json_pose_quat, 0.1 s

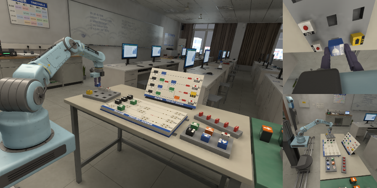R 675 311 99, 0 1 -100, -99 -17 0, 33. Base. Camera -128 -613 415, 80 51 -31, 56 -83 7
{"arm": {"position": [0.675, 0.311, 0.099], "rotation": [0.003, -0.765, 0.644, 0.001], "gripper": 0.033}, "base": [0.000, 0.000, 0.000]}

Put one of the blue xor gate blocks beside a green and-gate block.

{"arm": {"position": [0.682, 0.263, 0.114], "rotation": [-0.001, -0.757, 0.654, 0.000], "gripper": 0.000}}
